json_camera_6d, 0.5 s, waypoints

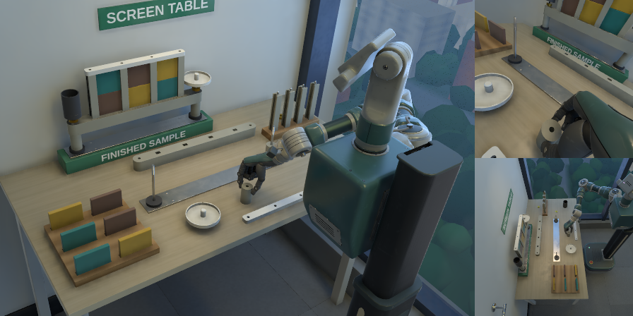R 31 91 1628, -27 91 32, -79 -40 46, 18, tips 15 23 124, 15 68 126, 6 43 74, -10 40 66, -22 39 60. Base. Camera 1073, 7 -81 -58
{"arm": {"position": [0.031, 0.091, 1.628], "rotation": [-0.548, 0.129, -0.826, -0.792, -0.400, 0.462], "gripper": 0.018, "thumb": [0.015, 0.023, 0.124], "index": [0.015, 0.068, 0.126], "middle": [0.006, 0.043, 0.074], "ring": [-0.010, 0.040, 0.066], "little": [-0.022, 0.039, 0.060]}, "base": [0.000, 0.000, 0.000]}

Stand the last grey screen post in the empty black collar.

{"arm": {"position": [0.025, 0.070, 1.612], "rotation": [-0.558, 0.124, -0.820, -0.782, -0.410, 0.470], "gripper": 0.002, "thumb": [0.017, 0.041, 0.120], "index": [0.018, 0.051, 0.121], "middle": [0.007, 0.043, 0.069], "ring": [-0.010, 0.040, 0.061], "little": [-0.020, 0.039, 0.055]}, "base": [0.000, 0.000, 0.000]}
